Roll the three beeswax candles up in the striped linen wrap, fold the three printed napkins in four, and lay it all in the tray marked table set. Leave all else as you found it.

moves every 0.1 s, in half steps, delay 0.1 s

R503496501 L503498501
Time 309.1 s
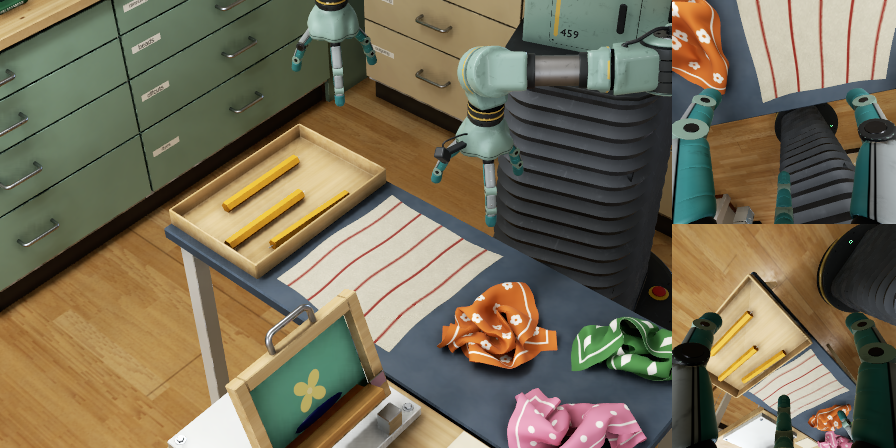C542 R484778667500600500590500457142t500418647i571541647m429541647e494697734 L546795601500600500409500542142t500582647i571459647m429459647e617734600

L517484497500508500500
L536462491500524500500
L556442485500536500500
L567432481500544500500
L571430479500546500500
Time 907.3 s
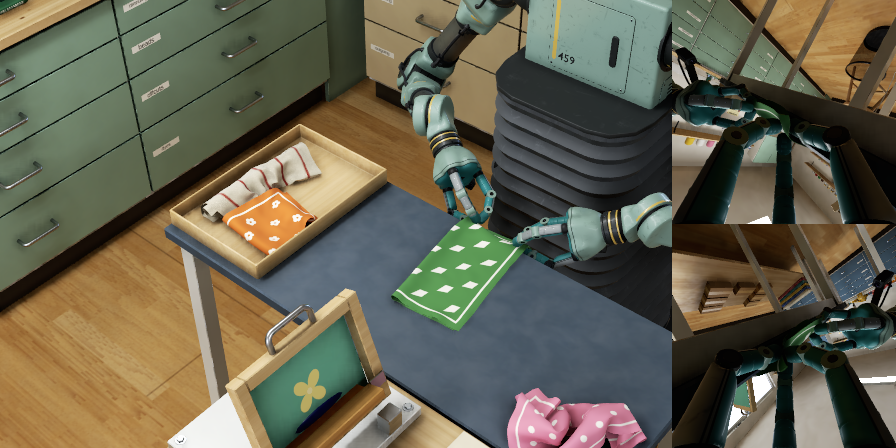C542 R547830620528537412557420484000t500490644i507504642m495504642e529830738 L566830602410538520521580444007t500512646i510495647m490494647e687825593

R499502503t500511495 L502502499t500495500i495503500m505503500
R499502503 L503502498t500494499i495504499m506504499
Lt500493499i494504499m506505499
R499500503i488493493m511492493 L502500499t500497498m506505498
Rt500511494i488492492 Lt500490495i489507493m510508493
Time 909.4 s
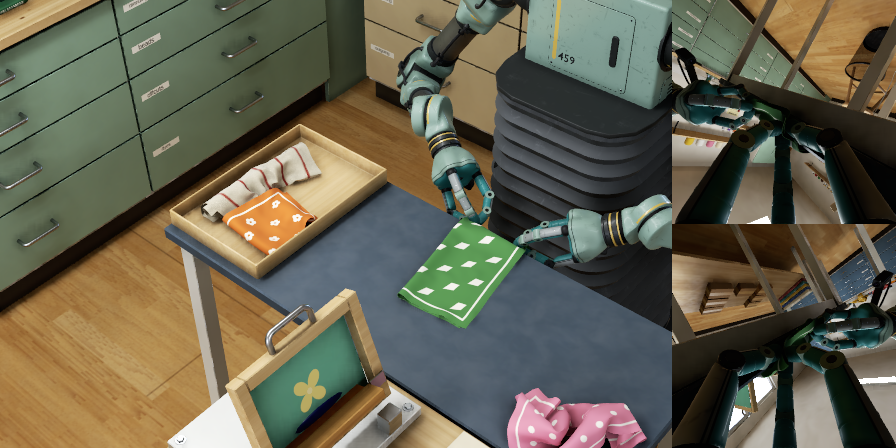C542 R547830620528538412557419483000t500490645i507504643m496504643e529829739 L567830602410538520521580444000t500509648i506495649m496495648e688825593

R502456503515500487500 L504456503515500487500
R501450502515500485500 L502450503515500485500
R501444502515500485500 L501444502515500485500
R500438500516500484500e443480447 L500436500515500485500e455480445
R498430497516500484500 L496430497516500484500e449474437
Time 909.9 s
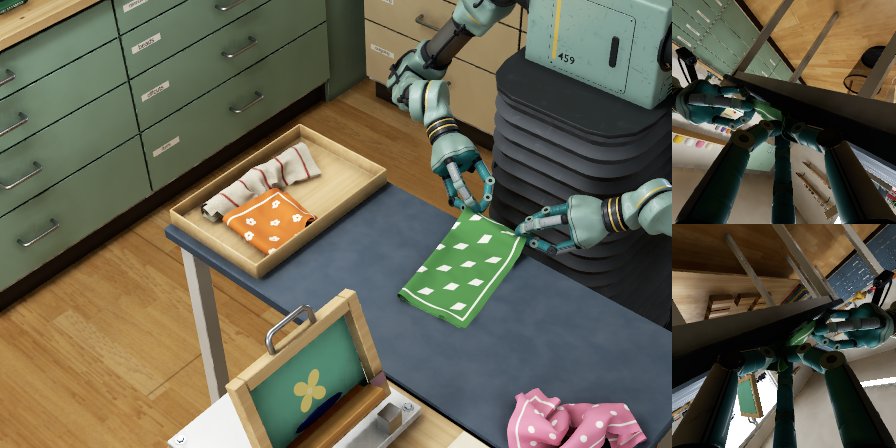C542 R547822620532543416549417476000t500490645i507504643m496504643e523828733 L567822602413544524529583453000t500509648i506495649m496495648e683823586

R493422492518500483500 L493422492518500483500e438466430
R491416489518498483500 L490416490518500483500e429462427
R490410490518498483500 L490412490518500483500e425456427
R491410491518500483500 L491410491518500483500e423452428
R489412492517500486500 L489412492516500484500
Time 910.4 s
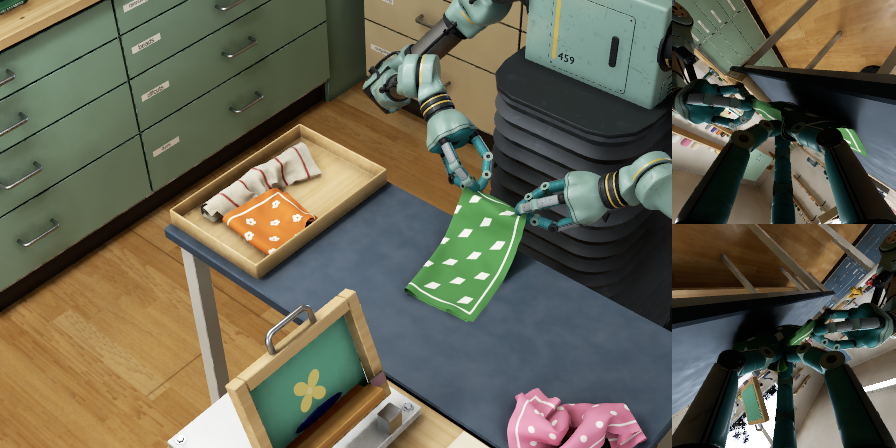C542 R546808619537550422540415465000t500490645i507504643m496504643e510821718 L565808600419550530538585463000t500509648i506495649m496495648e671817573

R486418492515500487500 L487416493515500487500
R482422492514500488500 L483422494514502488500
R480424493514500488500 L481424495514502488500
R477426497514500488500 L477426497514502488500
R474428499513500486500 L474428499514500488500
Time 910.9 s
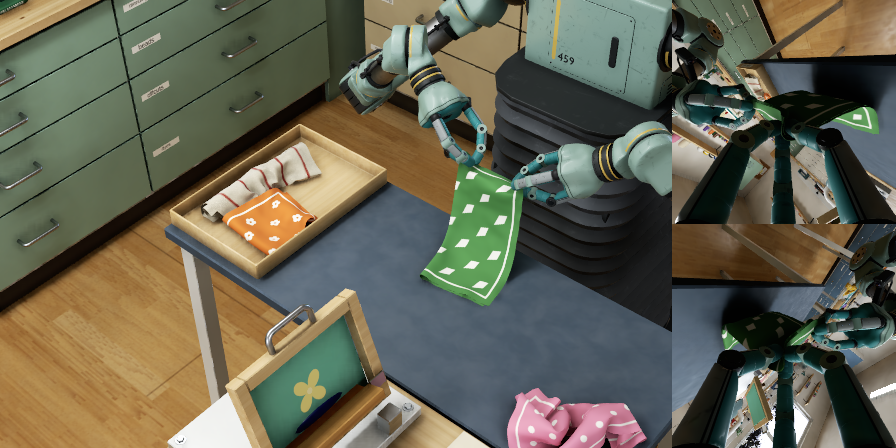C542 R542792617542554427532416456000t500490645i507504643m496504643e498810704 L563792599424554536547584472000t500509648i506495649m496495648e656807561

R473428501513500486500 L472428500514500488500
R472430504513500486500 L471430502514500488500
R472428507512500489500 L471428505512500489500
R471426509510500490500 L469428510510500490500
R467424514509498492500 L465424515509500491500
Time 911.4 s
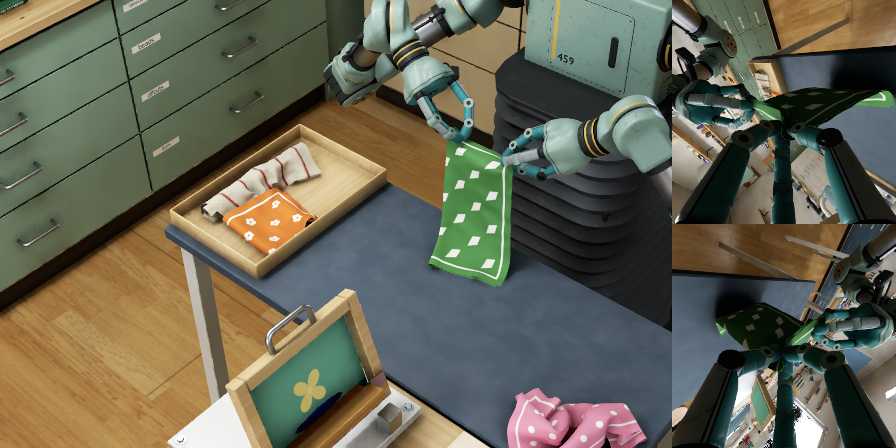C542 R537778617547557432524418448000t500490645i507504643m496504643e491799696 L557778598429557541554582480000t500509648i506495649m496495648e641796555

R461424517509498492500 L462424519509500492500
R458426523509500492500 L458426523509500492500
R457430526509500491500 L457430526509500492500
R458440531509500491500 L456440532509500492500
R457450533507500492500 L457450533508500493500
